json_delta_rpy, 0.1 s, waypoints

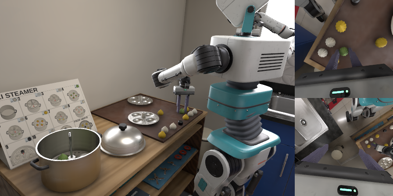R 300 -350 396, 0 0 -100, 34 94 0, 128. L 447 -26 26, 0 0 -100, 38 92 0, 39. Base. Camera -519 868 558, 80 -51 -33, -52 -85 5

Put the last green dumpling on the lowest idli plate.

{"right": {"position": {"x": -0.2, "y": 1.0, "z": -0.2}}, "left": {"position": {"x": -0.1, "y": 0.2, "z": 0.2}, "grip": 0.27}, "base": {"forward": 0.0, "left": 0.1, "turn_left": 0.0}}
